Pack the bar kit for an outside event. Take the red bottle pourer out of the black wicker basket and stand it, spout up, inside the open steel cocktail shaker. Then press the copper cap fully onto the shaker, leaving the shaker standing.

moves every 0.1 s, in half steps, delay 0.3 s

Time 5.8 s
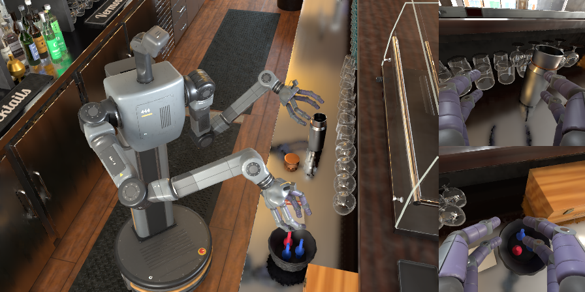C543 R567786463564571470458500409044t522469676i522531676m478531676r478468676e411777484 L603795624578534448445501417123t522572676i522429676m478429676r478571676e461835629

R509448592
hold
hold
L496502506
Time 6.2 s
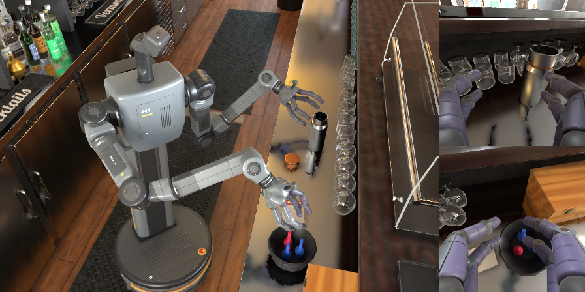C543 R567786464564571470458500409044t522469676i522531676m478531676r478468676e411777484 L603795625578535448445500417123t522572676i522429676m478429676r478571676e461835629

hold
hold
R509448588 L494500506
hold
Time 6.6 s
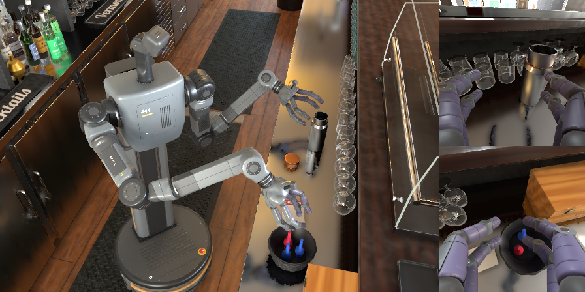C543 R567786465564571470458500409044t522469676i522531676m478531676r478468676e411777484 L603795625578535448445500417123t522572676i522429676m478429676r478571676e461835629

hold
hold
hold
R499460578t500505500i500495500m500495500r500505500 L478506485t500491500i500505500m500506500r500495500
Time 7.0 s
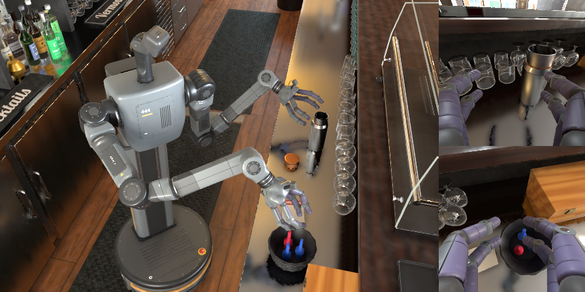C543 R567786465564571470458500409044t522469676i522531676m478531676r478468676e411777484 L603795625578535448445500417123t522572676i522429676m478429676r478571676e461835629

R490472568 L463512465t500485500i500511500m500512500r500489500e523504485
R484482562i500495500m500495500r500505500 L454520444t500488500i500511500m500512500r500489500e511506472
R486484560500484490500t500506499i500491498m500491498r500509498 L458526433i500510500m500505500r500490500e509506470
R496490562t500501500i500499500m500499500r500501500 L494538444t500498500i500504500m500505500r500496500e537504479
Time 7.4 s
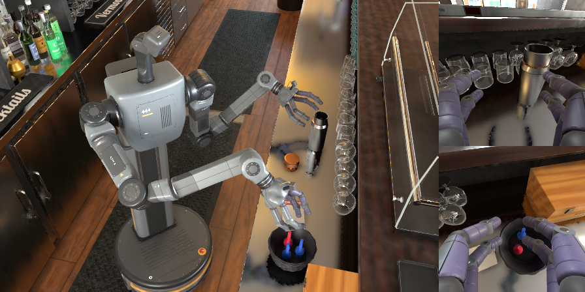C543 R565788464564571470458500409036t522473676i522528676m478528676r478472676e408779483 L600797621578535448445500417110t522563676i522434676m478434676r478567676e456835626

R506492568 L531546461t500507500i500503500m500505500r500497500e572506490
R514494572 L543548471t500496500i500517499m500519499r500483499e588506497
R514492570 L539540477t500498500i500501500m500501500r500498500
R510484566 L527530483t500488499i500512499m500511499r500488499
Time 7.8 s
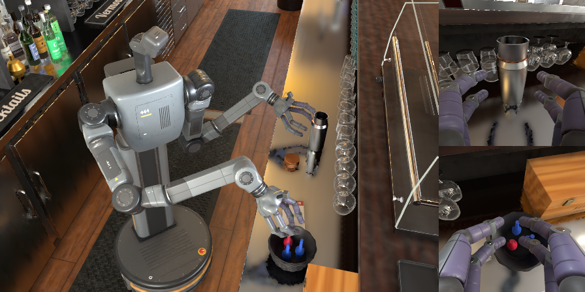C543 R561795461565571471459501409030t522475676i522524676m478524676r478476676e404783482 L599803608579534448445501417097t522559676i522442676m478443676r478558676e450835618

R506478564 L512520486498500498500t500500499i500492500m500492500r500507500
R506468566 L502512492t500502500
R508460568
hold
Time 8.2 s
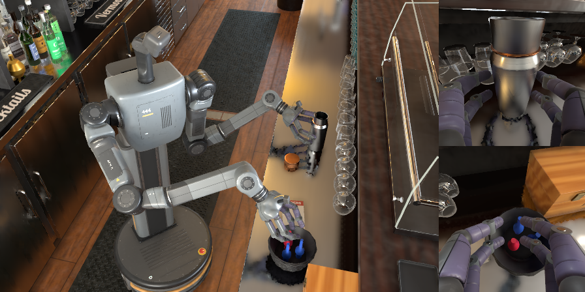C543 R563801462564571471459500409032t522475676i522525676m478525676r478474676e404785483 L607810604578534448445500417081t522552676i522452676m478452675r478548676e452836617

Li500499500
Lr500501500
hold
R508456564 L492502502
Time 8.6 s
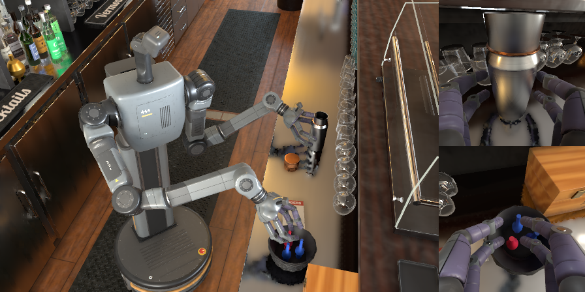C543 R562802462564571471459500409032t522475676i522525676m478525676r478474676e403786483 L607811603578534448445500417094t522557676i522444676m478444676r478556676e453836616

R508456562 L490504502
L492504502
hold
R510458568
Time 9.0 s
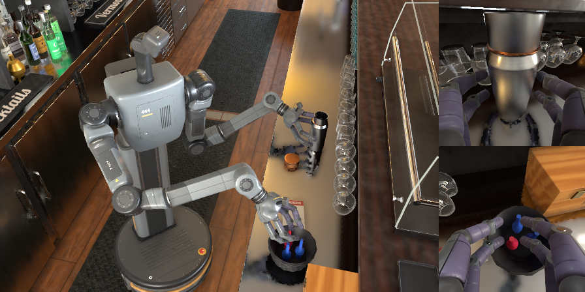C543 R562801461564571471459500409032t522475676i522525676m478525676r478474676e403786483 L607810602578534448445500417094t522557676i522444676m478444676r478556676e453836616

hold
Rt500505500i500495500m500495500r500505500 Lt500495500i500505500m500506500r500495500
hold
Rt500505500i500495500m500495500r500505500 Li500505500r500495500
Rt500505500i500495500m500495500r500505500 Lt500496500i500505500m500505500r500495500
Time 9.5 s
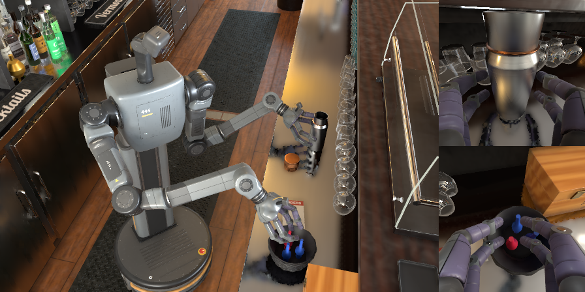C543 R562801461565571471459500409030t522476676i522525676m478525676r478475676e403786483 L607811602578534448445500417092t522556676i522444676m478445676r478555676e452836616

Rt500505500i500495500m500495500r500505500 Lt500496500i500505500m500505500r500495500
Rt500505500i500495500m500495500r500505500 Lt500495500i500505500m500505500r500495500
Rt500505500i500495500m500495500r500505500 Lt500495500i500505500m500505500r500495500
Rt500505500i500495500m500495500r500505500 Lt500495500i500505500m500505500r500495500
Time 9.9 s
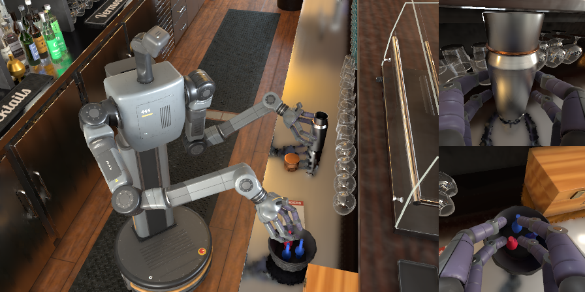C543 R562801461565571471459500409018t522482676i522519676m478519676r478481676e403786483 L607811602578534448445500417081t522550676i522450676m478451676r478550676e452836616

Rt500505500i500495500m500495500r500505500 Lt500495500i500505500m500500501r500495500
Rt500505500i500495500m500499500r500501500 Lt500499500i500505500m500499500r500499500
Rt500505500i500495500 Lt500498500i500503500m500504500r500497500
Ri500495500r500500499 Lt500495499i500508499m500510499r500493499
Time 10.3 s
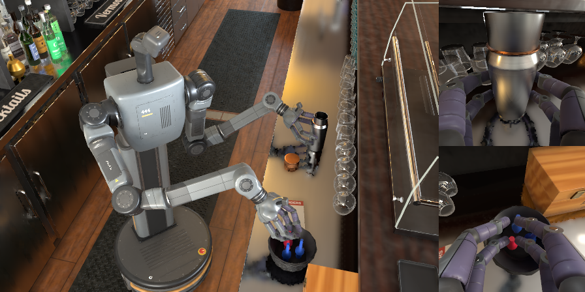C543 R562801461565571471459500409004t522489676i522512676m478514676r478486676e403786483 L607811602578534448445500417069t522544676i522456676m478455676r478545676e452836616

Rt500502499i500496498m500493498r500507498 Lt500491498i500513498m500515498r500488498
Li500513498r500487498
Rr500507498 Lr500487498
Le567502534
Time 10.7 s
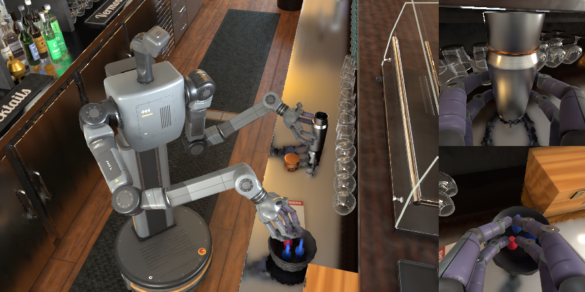C543 R562801461565571471459500409000t522493676i522509677m478514676r478486676e403786483 L607811602578534448445500417068t522544676i522457676m478456676r478544676e452836616

Le562498560
Le560496570
Le562492570
Le562490568
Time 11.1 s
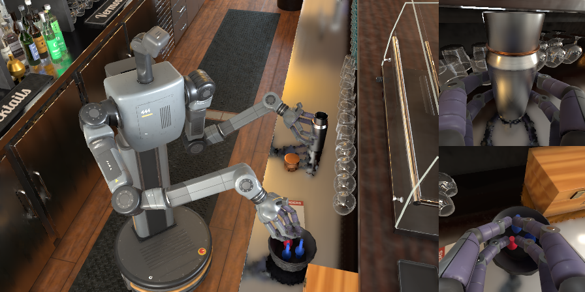C543 R562801461565571471459500409000t522493676i522509676m478513677r478487676e403786483 L607811602578534448445500417066t522543676i522457676m478456676r478543676e452836619

Le564488566
Le568488564
Le570486564
Le570484562
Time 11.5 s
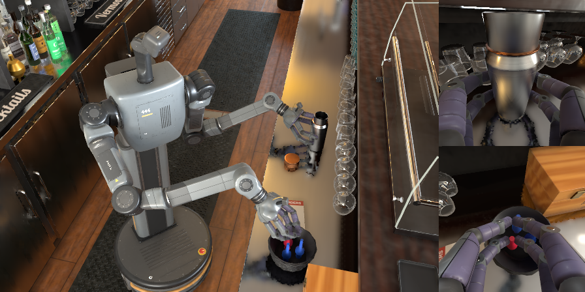C543 R562801461565571471459500409000t522493676i522509676m478513677r478487676e403786483 L607811602578534448445500417066t522543676i522457676m478456676r478543676e449833633

Le572482560
Le574480560
R510452566 L494500504e578478559
R510428568 L492488504e584480551
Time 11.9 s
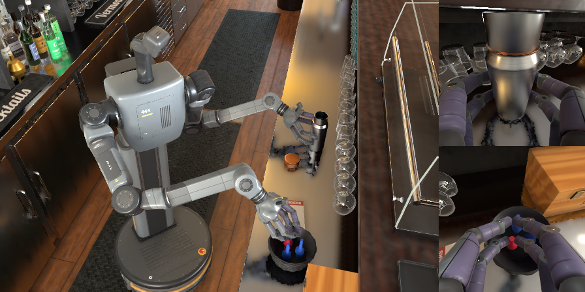C543 R562801461565571471459500409000t522493676i522509676m478513677r478487676e403786483 L607811602579534448445500417066t522543676i522457676m478456676r478543676e447827650

R510398570e593436531 L492474502e589490533
R508374572e595424531 L492460502e595498517
R504360576e599418535 L492452502e600500509
R501358586496484490500e599418537 L490444496e604500509
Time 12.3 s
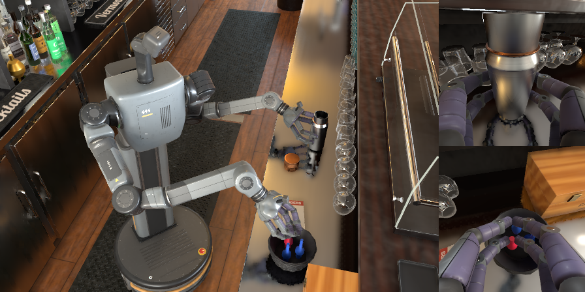C543 R562797461564571471459500409000t522493676i522509676m478513677r478487676e404785482 L607809602578534448445500417066t522543676i522457676m478456676r478543676e447822659

R497364594494480490500 L486444490498500498500e600502507
R489388602488472490500 L483454481494500490500
R482412609482462487500 L479466473493500484500
R474430613480458485500 L475474463491500480500
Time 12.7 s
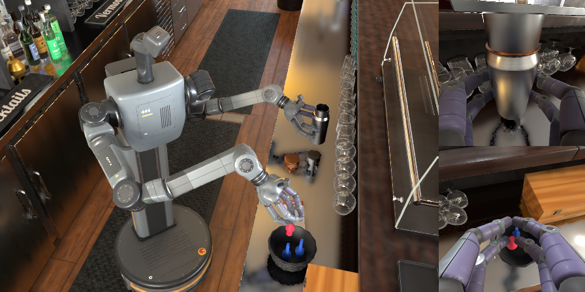C543 R561774463565570471459500409000t522493676i522509676m478513677r478487676e407773480 L606796601579533448445501417066t522543675i522457676m478456676r478543676e453821662

R470440613480458485500 L471476455491500478500
R468446611480458487500 L469482455491500478500
R468448609480460489500 L471484455491500480500
R468450607480462489500e551470518 L473486455493502480500
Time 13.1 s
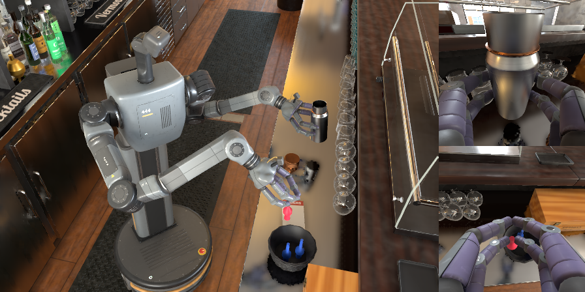C543 R557763474574564477479489403000t522493676i522509676m478513677r478487676e401774477 L603788592583519447445504416066t522543675i522457676m478456676r478543676e448824657

R469452603480462489500e552468516 L473486455493502480500
R465454597480462489500e552470516 L472486453491500480500
R463456595482462489500 L470484451491500480500
R463456591482462489500 L468484451493502480500
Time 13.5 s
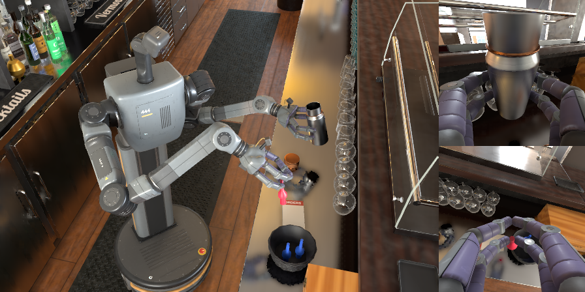C543 R552756490581557486501475403000t522493676i522509676m478513677r478487676e395775474 L599783581584503446446508416066t522543675i522457676m478456676r478543676e442825652

R465458591482462489500 L470486451493502480500
R465460589482464491500 L474486451493502478500
R465460587482466491500 L474486451493502478500
R465460585482464491500 L474488453493500480500
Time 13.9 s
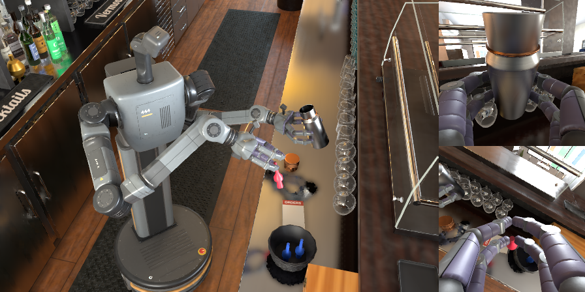C543 R546748504586551499522461410000t522493676i522509676m478513677r478487676e391774472 L594777570584486447448511415066t522543675i522457676m478456676r478543676e440825651

R463460585482464491500e570458516 L472486451491500480500
R461460583482464489500 L468484447493502480500
R461462581480464491500 L470484447493502480500
R461462581480466491500 L470484447493502480500
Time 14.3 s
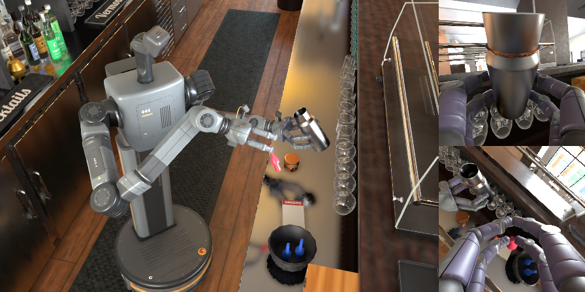C543 R542742518587548511537450422000t522493676i522509676m478513677r478487676e390772471 L590773561581472448450514414066t522543675i522457676m478456676r478543676e447821660

R461460583482466491500 L472484445493502480500
R461462583482464491500 L472484447493502480500
R461462581482464491500 L472486449495502480500
R461462583482464491500 L474486451495502482500
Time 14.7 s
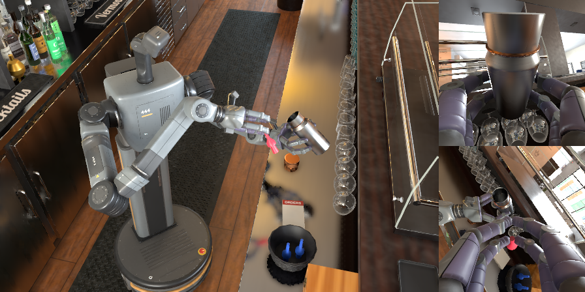C543 R536734534585546525552436443000t522493676i522509676m478513677r478487676e391767470 L585767549574454451453517413066t522543675i522457676m478456676r478543676e462821662

R461464581482464491500 L475488457495502484500
R464470575482466491500 L477492463496502486500
R472478565482466491500 L481494471498502490500
R491496542484470491500 L487498484
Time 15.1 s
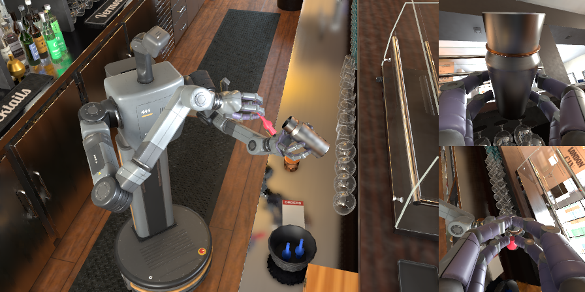C543 R531727549580546539559427466000t522493676i522509676m478513677r478487676e395762471 L581762539567442454456519412066t522543675i522457676m478456676r478543676e472824657

R501510522488476494500
R494510514494484496500
R483500517498492496500
R477494519
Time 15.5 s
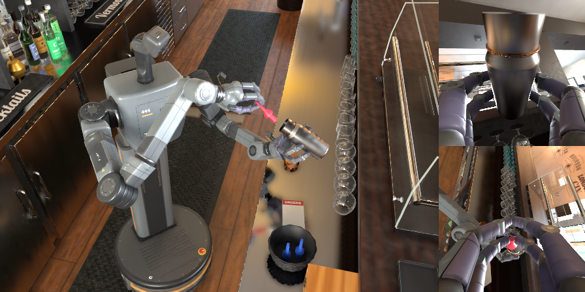C543 R531726555574548547560422484000t522493676i522509676m478513677r478487676e398760472 L580761536564438454457520412066t522543675i522457676m478456676r478543676e475825655

hold
hold
hold
L492506494
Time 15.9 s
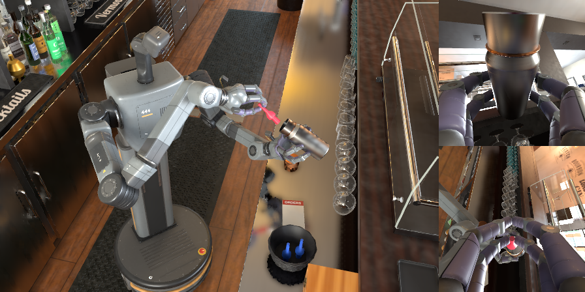C543 R533727554573548549560421487000t522493676i522509676m478513677r478487676e399761472 L580761536564438454457520412066t522543675i522457676m478456676r478543676e475824655

R477498519 L490506490
L488506490
hold
hold
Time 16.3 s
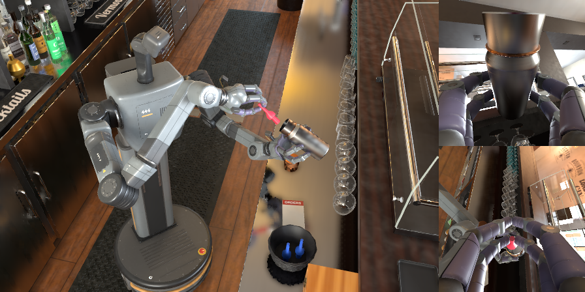C543 R533727554573548549560421487000t522493676i522509676m478513677r478487676e399761472 L580761535564438454456520412066t522543675i522457676m478456676r478543676e475825655

hold
R495508518e573474534
R514520512498494498500
R524528509
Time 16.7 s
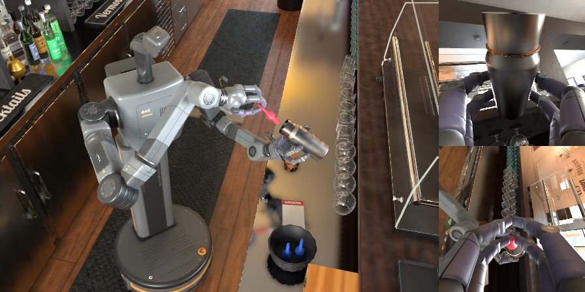C543 R533727554573548549560421487000t522493676i522509676m478513677r478487676e399761472 L579761535564438454457520412066t522543675i522457676m478456676r478543676e475825655

R528532511498492496500
R526530513
R517526517
R507518522
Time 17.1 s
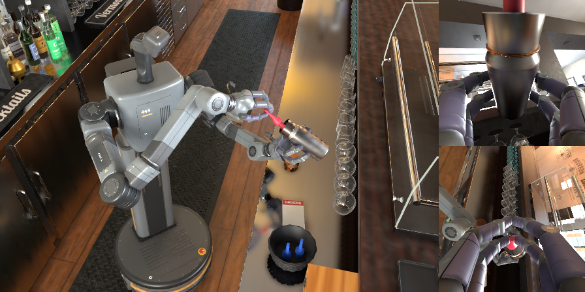C543 R542734551572548549561421488000t522493676i522509676m478513677r478487676e401762474 L580761535564438454457520412066t522543675i522457676m478456676r478543676e475825655

R499510526
R487498530
hold
hold
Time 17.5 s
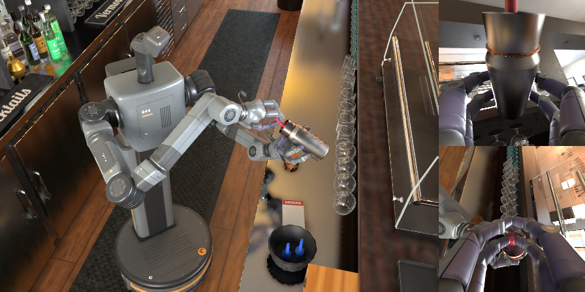C543 R551741548573548549561422487000t522493676i522509676m478513677r478487676e404764476 L580761535564438454457520412066t522543675i522457676m478456676r478543676e475825655

hold
hold
hold
Rt500497500i500501500m500498499r500502499
Rt500480502i500520502m500517501r500483501
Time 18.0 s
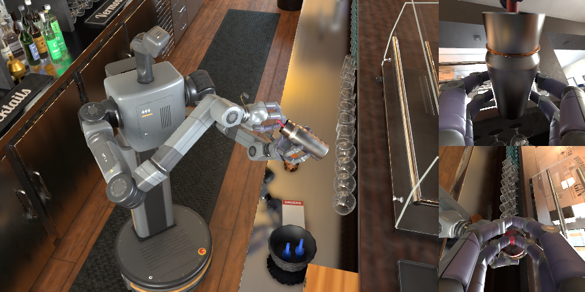C543 R551741548573548549561422487000t522493676i522509676m478513677r478487676e404764476 L580761535564438454457520412066t522543675i522457676m478456676r478543676e475825655

R469486541t500465502i500538502m500537500r500466501
Rt500463500i500542500m500542499r500459499
R469486539t500470498i500531498
R467484541t500483498r500485498
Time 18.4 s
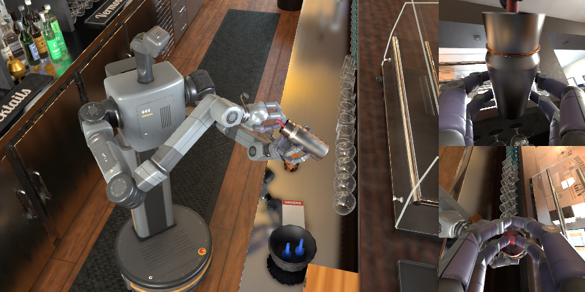C543 R551741548573548549561422487008t522486676i522513676m478516677r478484677e404764476 L580761535564438454457520412066t522543675i522457676m478456676r478543676e475825655

R459478543
R451472544
R442470548498492498500r500499500
R440474550500492500500 L492506500
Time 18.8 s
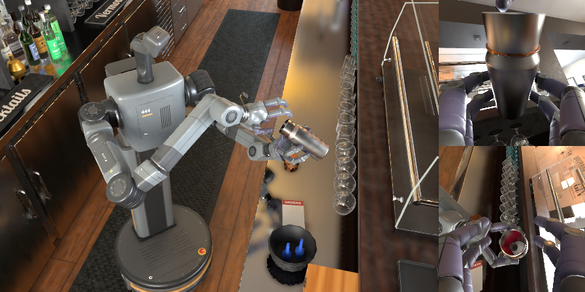C543 R550740548573548549561422487094t522444676i522556676m478557676r478444676e404764475 L580761535564438454457520412066t522543675i522457676m478456676r478543676e475825655

R452490550504492506500 L503518516504500508500
R466506547508494512500 L517532535507502516500
R474516549510494514500 L526546553509502524500
R476522547509494516500 L534552567511500528500
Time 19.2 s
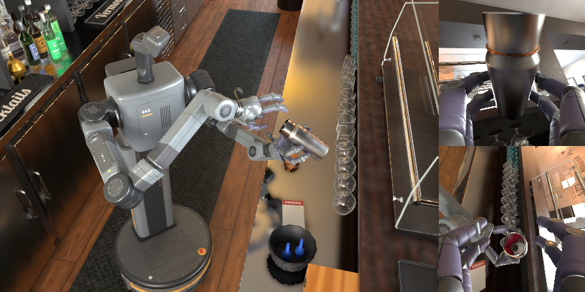C543 R545737550572549549562422486096t522443676i522557676m478557676r478443676e402763474 L580762535564438454457520412066t522543675i522457676m478456676r478543676e475825655

R470520547509494516500 L536556571511500530500
R463516543510494514500 L536556569511500532500
R457514541510494514500 L536554569513500532500
R451510540510492514500 L536554569513500532500
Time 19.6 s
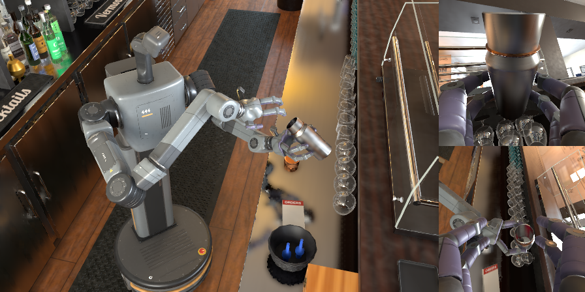C543 R544743553565555552573435478096t522443676i522558676m478557676r478443676e405763476 L589772549575456450452518414066t522543675i522457676m478456676r478543676e463819665

R445506540508492514500 L536550575511500532500
R441504538508494514500 L533544583511500532500
R439504538510494514500 L523536591511500532500
R437504536510494514500 L517528597513500532500
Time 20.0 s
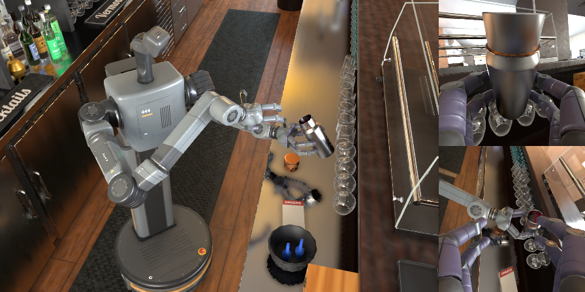C543 R541748555557559557581449471096t522443676i522558676m478558676r478443676e405765476 L599784565582481446448513416066t522543675i522457676m478456676r478543676e451820663

R439502536508494514500 L515524603513500532500
R441502536508494514500 L517522603511498532500
R441504536510494514500 L517522597511498530500
R441506532510494514500 L515522587509500526500
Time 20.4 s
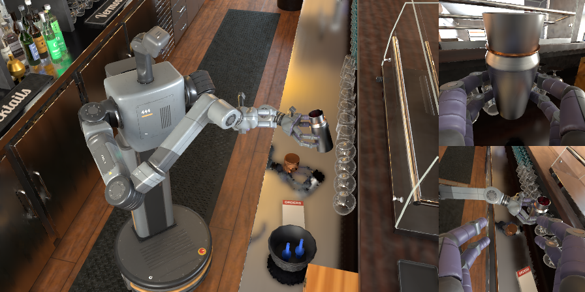C543 R534752555551561560586462466096t522443676i522558676m478558676r478443676e403767475 L605791582584504445445508417066t522543675i522457676m478456676r478543676e447822659

R441506528510494514500e559482528 L510532564507500520500
R441504528510494514500 L507544542506498512500
R443504528510494514500 L501550522502498506500
R447504526508494512500 L498550508500500502500
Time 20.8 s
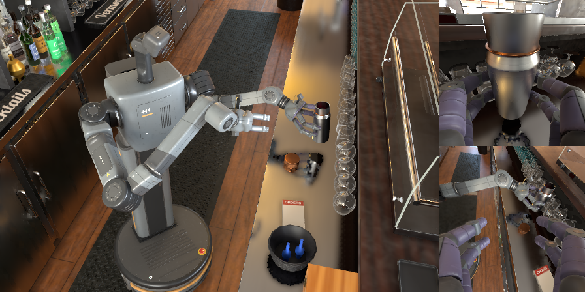C543 R526755556542563565590481461096t522443676i522558676m478558676r478443676e399769474 L610798605579530447444501417066t522543675i522457676m478456676r478543676e452816669

R451502526506494508500 L496544502
R457500527504494506500 L496536502
L494518502
R473494523 L492508502
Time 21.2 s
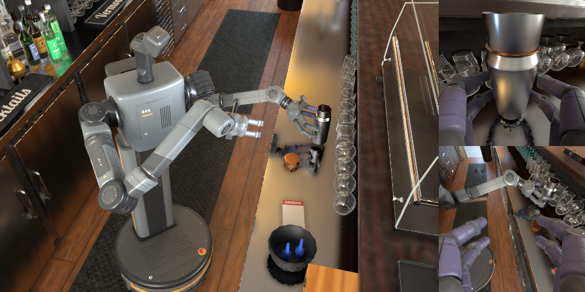C543 R520757556535563569591495459096t522443676i522558676m478558676r478443676e397771473 L611807609578534447444500417066t522543675i522457676m478456676r478543676e451815669

hold
hold
hold
hold
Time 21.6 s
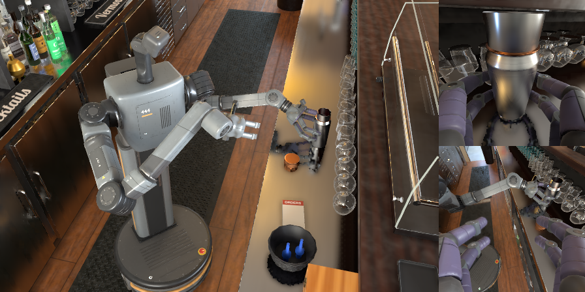C543 R517758557533563571591500458096t522443676i522558676m478558676r478443676e396772473 L611811609578534448444501417066t522543675i522457676m478456676r478543676e450816668

L492508504t500496500i500507499m500507499r500494500
Lt499500500i500501500m500501500r500499500
L492508504t500501500i500498500m500498500r500501500
L490508506t500503500i500497500m500497500r500503500
Lt500504500i500497500m500496500r500504500
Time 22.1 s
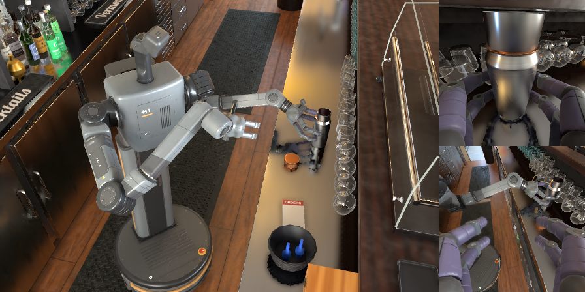C543 R517759557532563571591500459096t522443676i522558676m478558676r478443676e396772473 L611811609578534448444501417067t522543676i522457676m478456676r478543676e450816668

Lt500508500i500492500m500493500r500508500
L490502504t500513500i500486500m500487500r500513500
L488500506r500511500
L478484513i500493500
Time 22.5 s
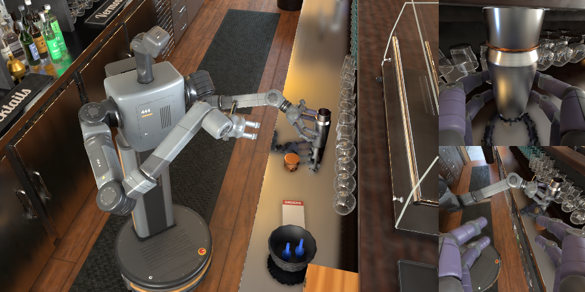C543 R517759557532563571591500459096t522443676i522558676m478558676r478443676e396772473 L611811609578534448444500417073t522546676i522454676m478453676r478546676e449816668

L465464523m500498500
L455446531
L451430534
L459418529500504502500
